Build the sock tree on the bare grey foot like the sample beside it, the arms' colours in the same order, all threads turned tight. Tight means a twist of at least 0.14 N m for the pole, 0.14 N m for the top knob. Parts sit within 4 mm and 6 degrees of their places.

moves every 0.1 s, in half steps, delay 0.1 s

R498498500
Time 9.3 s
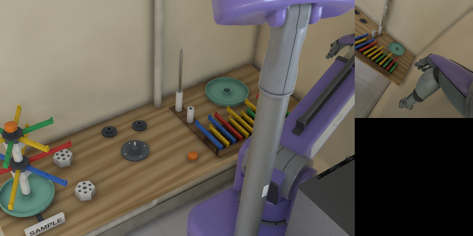C542 R643742595500600500444500583093t515490622i521603619m504605623r487605619l472601598e646698556

E506501
E522503
E546506
E574510
E601514
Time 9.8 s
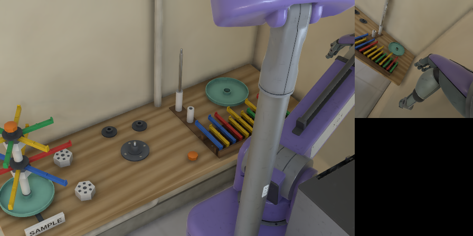C542 R643742595500600500444500583093t515490622i521603619m504605623r487605619l472601598e646698556

E626518
E647521
E662523
E672524
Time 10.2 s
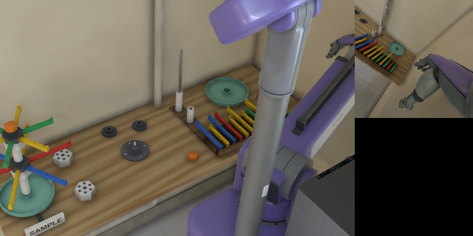C542 R643742595500600500444500583093t515490622i521603619m504605623r487605619l472601598e646698556

E677525
E676525
E669524
E657522
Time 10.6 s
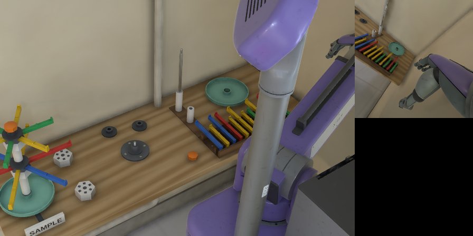C542 R643742595500600500444500583093t515490622i521603619m504605623r487605619l472601598e646698556

E639519
E617516
E591512
E562509
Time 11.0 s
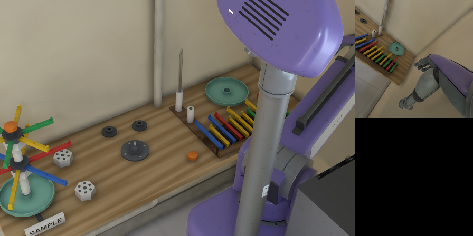C542 R643742595500600500444500583093t515490622i521603619m504605623r487605619l472601598e646698556

hold
hold
hold
hold
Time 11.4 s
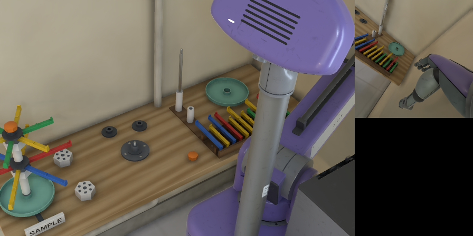C542 R643742595500600500444500583093t515490622i521603619m504605623r487605619l472601598e646698556

hold
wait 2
R470502505
R437502511
R407504516
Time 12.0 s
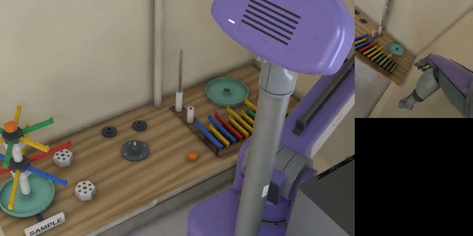C542 R641742596500600500444500583093t515490622i521603619m504605623r487605619l472601598e644698556

R391504517
R384504519
R384504519
R384506519
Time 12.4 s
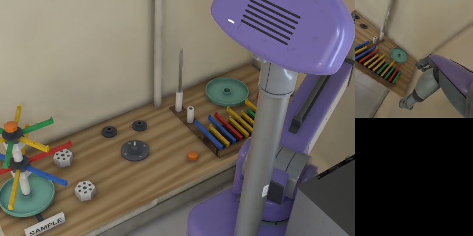C542 R619743599500600500444501583093t515490622i521603619m504605623r487605619l472601598e625699558

R383506520
R383504520
R384504519
R389504517
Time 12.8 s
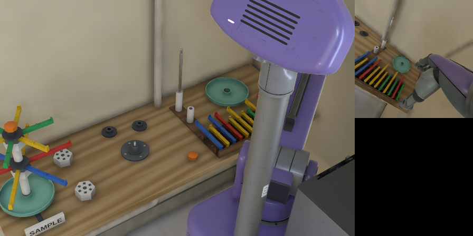C542 R595744604501600499444501583093t515490622i521603619m504605623r487605619l472601598e605700560

R394504517
R415504516
R437502511
R466500506
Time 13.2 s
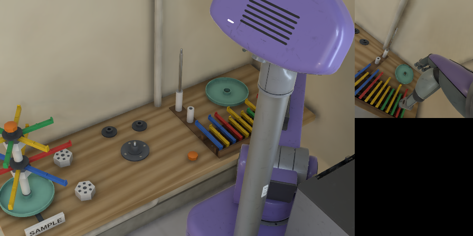C542 R573745607501600499444501583093t515490622i521603619m504605623r487605619l472602598e587701563

hold
R500500500
R501500499
R501498499
R501488499e499488499
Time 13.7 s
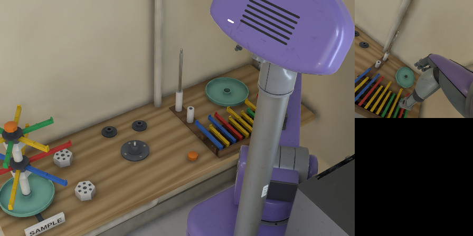C542 R569746608500600500444500583093t515490622i521603619m504605623r487605619l472602598e584702563

R500472500e500472500
R500460500e500460500
R500456500e500456500
R501460499e499460499
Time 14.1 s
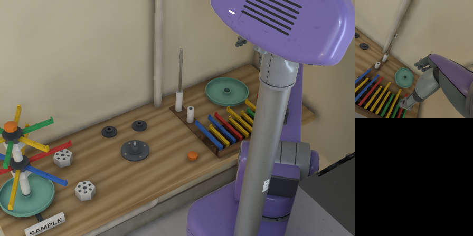C542 R569741608500600500444500583093t515490622i521603619m504605623r487605619l472602598e584696563

R500476497
hold
R500498500
hold
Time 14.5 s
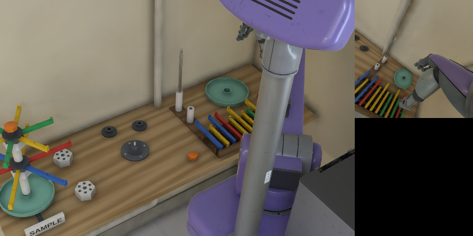C542 R569735608500600500444500583093t515490622i521603619m504605623r487605619l472602598e584691563

hold
hold
B498497500
B492487500
B485475500
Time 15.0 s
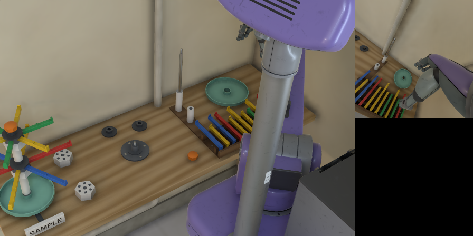C542 R569735608500600500444500583093t515490622i521603619m504605623r487605619l472602598e584691563

B478464499
B475459499
B475459500
B479465500
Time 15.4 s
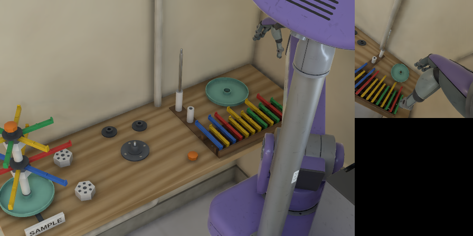C542 R586735609500600500444500583093t515490622i521603619m504605623r487605619l472602598e601691564

B485475500
B493489500
hold
hold
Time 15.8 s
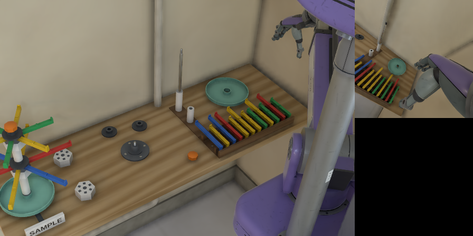C542 R599735610500600500444500583093t515490622i521603619m504605623r487605619l472602598e613691565

hold
hold
hold
hold
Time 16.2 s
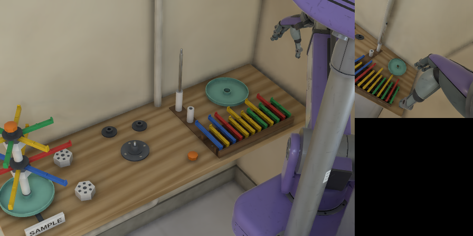C542 R598735610500600500444500583093t515490622i521603619m504605623r487605619l472602598e613691565

hold
E490499
E469497
E442494
E412491
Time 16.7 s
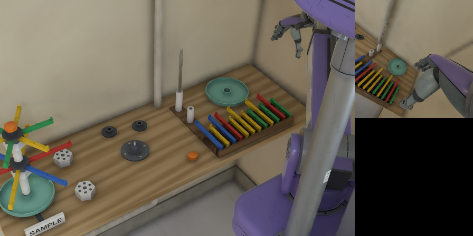C542 R598735610500600500444500583093t515490622i521603619m504605623r487605619l472602598e613691565

E386488
E363486
E345484
E333483
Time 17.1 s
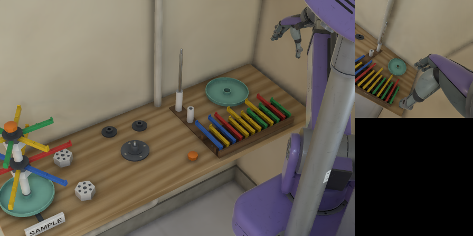C542 R598735610500600500444500583093t515490622i521603619m504605623r487605619l472602598e613691565

E328483
E329483
E337484
E352485
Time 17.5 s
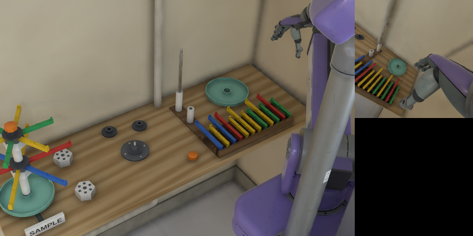C542 R598735610500600500444500583093t515490622i521603619m504605623r487605619l472602598e613691565

E373487
E399490
E428493
hold
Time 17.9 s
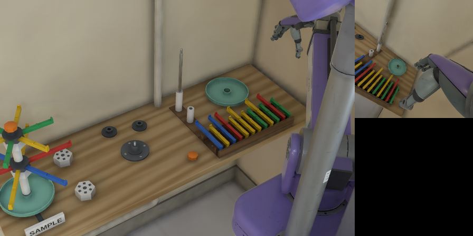C542 R598735610500600500444500583093t515490622i521603619m504605623r487605619l472602598e613691565

hold
hold
hold
hold
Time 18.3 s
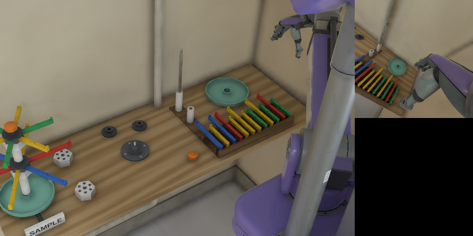C542 R598735610500600500444500583093t515490622i521603619m504605623r487605619l472602598e613691565

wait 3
Rr500498501
Ri501500500m501500500r500479503l500492504
Ri502500500m502500500r500454495l502470507
Rr503435471l507443493
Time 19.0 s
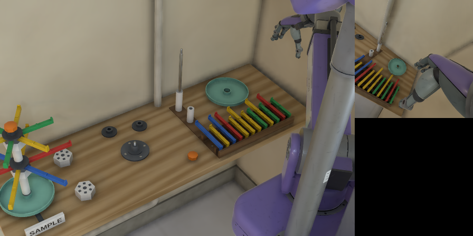C542 R598735610500600500444500583093t515490622i522603619m504605623r487594622l472597601e613691565

Ri502500500r504450461l510442472
Rr503474468
Rr501492484l505485476
Rr500498496
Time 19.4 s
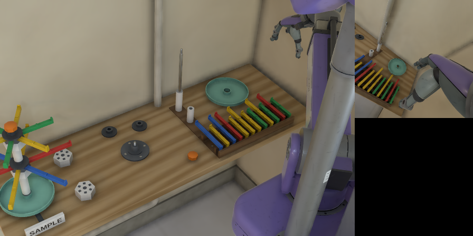C542 R598735610500600500444500583093t515490622i524603619m506605623r491535586l481535578e613691565

R494502499t500502500i500499501m500498500r501497493l501499495
R464514502t500506500i500495502m500494500
R430528504t500509500i500492502m500491500
R403540502t500511500i500490503m500490500
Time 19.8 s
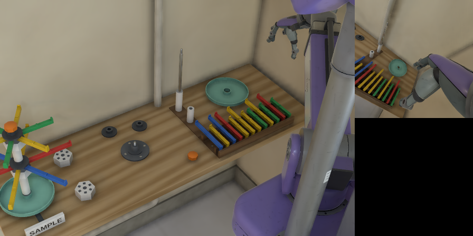C542 R593737610500600500444500583092t515494622i524600620m506601623r492531579l482533571e611692565

R385546501499500502500t500511500i500491502m500489500
R381552497t500511500i500493502m500489500
R382552495t500511500i500492501m501489500
R381554493t500509500i500491501m501489500
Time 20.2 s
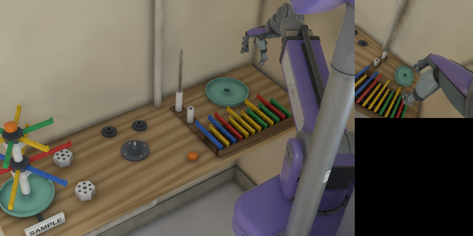C542 R570748610500600499444501583067t515507622i524590623m506588623r492531579l482533571e593700565

R380556490t500506500i500489500m500489500
R381556486t500505500i500490500m500488500
R384556485t500505500i500492500m500495500
R385558483t500506500m500495500
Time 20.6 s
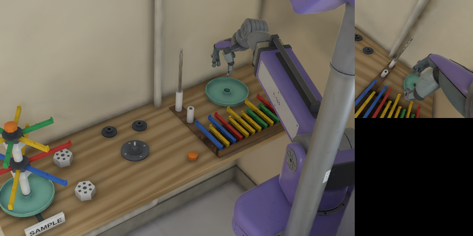C542 R544760608500600499444501583045t515516622i524577623m506574623r492531579l482533571e573709564

R384560481t500507500i500495500m500497500
R385560479t500503500i500496500m500499500
R385558479t500507498i499491499m500493498r500500498l501499499
R385558479502500501500t500501500i500498500m500499500r500500499l501500500
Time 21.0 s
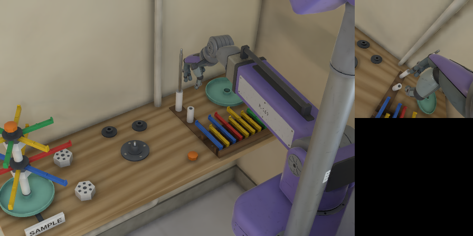C542 R520773604500600499444501583034t515522622i524571623m506571623r492531578l482533571e553720561

R386558480i500499500
R385560479t501511498i500496499m500496499r500499498l500500499
R386558480t500502500i500501500m500501500r499500500l500500501
R385556479
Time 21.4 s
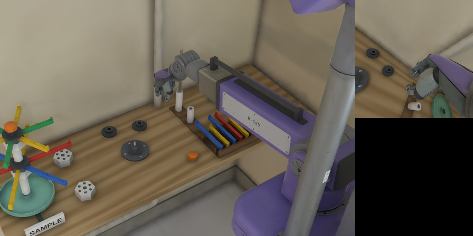C542 R495785600500600500444500583024t516528621i524567623m506567622r492531577l482532569e532730559

R386556480
R384556481
R385554483
R389554483
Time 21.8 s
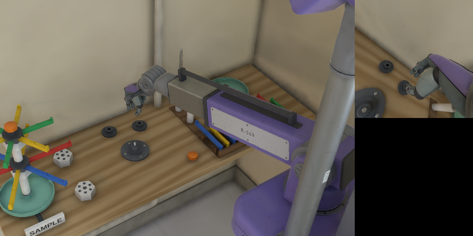C542 R470798596500600500444500583029t515526622i524570623m506570623r491531578l482532570e509741557

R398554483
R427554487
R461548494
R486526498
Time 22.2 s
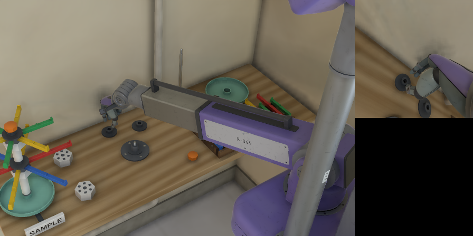C542 R451810593500600500444500583029t515526622i524570623m506570623r491531578l482532570e490752556

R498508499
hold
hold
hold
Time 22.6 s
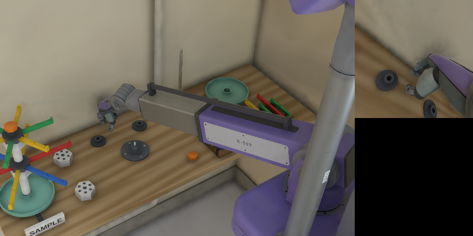C542 R450812592500600500444500583029t515526622i524570623m506570623r491531578l482532570e488755556

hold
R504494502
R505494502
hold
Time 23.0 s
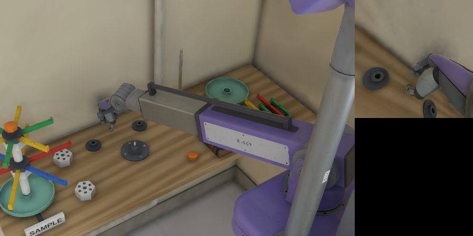C542 R450812593500600500444500583029t515526622i524570623m506570623r491531578l482532570e488755556

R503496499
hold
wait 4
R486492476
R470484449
